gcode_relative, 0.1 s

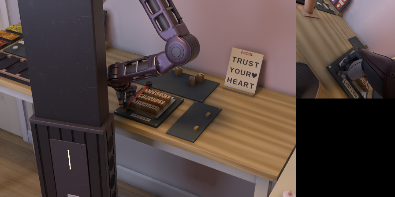R 91 -116 872, 0 0 -100, 100 0 0, 15, tips 16 26 104, 21 51 105, 6 55 105, -9 36 47, -18 35 42. Base. Camera -1359 -616 1858, 81 23 -53, 27 -96 -1

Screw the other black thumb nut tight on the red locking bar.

G91 G1 X0.6 Y0.3 Z-0.1 A0.0 B0.2 C-3.6 S0.0
M100 (thumb) 0.0 2.0 -1.9
M100 (middle) 0.0 -1.6 -0.9
